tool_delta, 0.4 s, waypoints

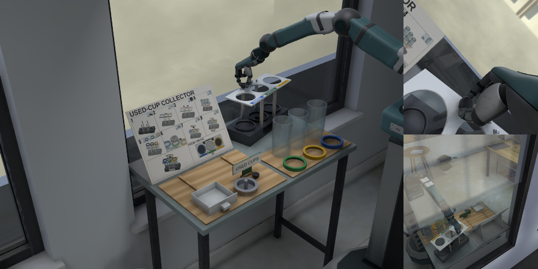R 162 844 1910, 0 100 0, -74 0 67, 11, tips 15 28 124, 15 63 125, 7 45 63. Base. Camera 1077, -1 50 87, 100 3 0

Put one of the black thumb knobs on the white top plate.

R500500505500500500489t501508498i502492498m500500501 B500500500
